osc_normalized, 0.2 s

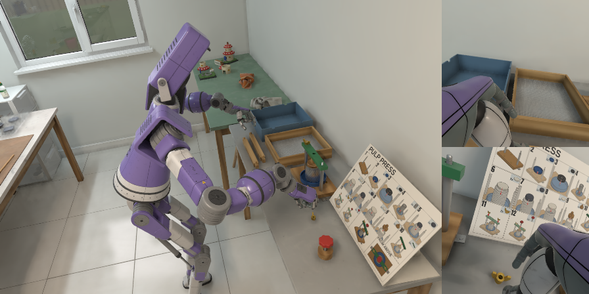R 538 -315 77, 12 12 -99, 91 -41 6, 16, tips 15 25 124, 16 69 125, 7 44 74, -10 40 66. L 454 284 142, 22 -60 -77, -94 -34 0, 27, tips 15 -18 124, 15 -76 126, 6 -43 74, -10 -40 66. Base. Camera 158 -1215 998, 7 84 -54, 98 -16 -12

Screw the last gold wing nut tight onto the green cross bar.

[0.090, -0.036, -0.073, -0.137, 0.110, 0.225, 0.58, 0.000, 0.000, 0.000, 0.000, 0.000, 0.000, 0.000, 0.000, 0.000, 0.000, 0.000, 0.000, 0.000, 0.000, 0.000, 0.000, 0.000, 0.000, 0.45, 0.000, 0.000, 0.000, 0.000, 0.000, 0.000, 0.000, 0.000, 0.000, 0.000, 0.000, 0.000, 0.000, 0.000, 0.000]
